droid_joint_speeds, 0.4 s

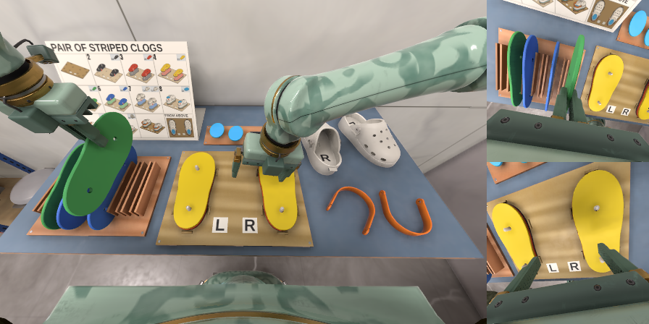R joints 119 26 -107 125 115 -75 118, 387 -38 107, 4 18 -98, 0 -98 -18, 110. L joints 89 70 -55 126 146 -134 104, 417 314 197, 9 -4 -99, -1 -100 4, 6. Torso joints 242. Base. Head 0 55. Camera 180 0 456, 57 0 -82, 0 -100 0

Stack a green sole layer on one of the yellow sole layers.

[-0.11, -0.23, 0.36, -0.26, -0.02, 0.32, -0.07, 0.00, -0.37, -0.12, 0.40, -0.12, -0.02, 0.49, -0.26, 0.93, 0.000, 0.000, 0.000, 0.000, 0.00, 0.00]
